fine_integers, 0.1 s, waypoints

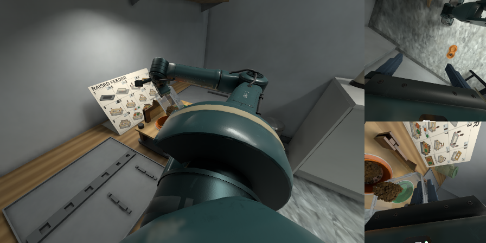R 349 -642 259, 37 -62 -69, 64 -37 68, 12. L 242 410 275, 1 0 -100, -98 -18 -1, 110. Base. Head -73 37. Camera 55 -83 538, 24 -76 -60, -95 -30 0
34910,-64202,25950,21009,10191,925,1203,24203,41024,27455,-24057,20121,-79,11000,0,0,0,-12678,6477

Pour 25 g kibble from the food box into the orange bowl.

34951,-64189,25954,20864,10200,748,44,24193,41021,27452,-24056,20122,-79,11000,13,20,0,-12569,6484
